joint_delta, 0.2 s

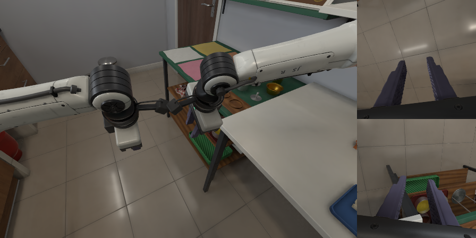R joints 112 35 -113 116 -98 67 -15, 476 -118 875, 34 5 -94, 93 13 34, 39. L joints 86 25 -85 112 68 -97 3, 460 71 874, 34 5 -94, -93 -13 -34, 39. Torso joints 285. Base. Head -10 45. Camera 149 -14 1257, 70 -12 -71, -17 -99 0

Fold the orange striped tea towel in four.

R500499500499501501500500 L500501500501500501500500 B494500471 E500500
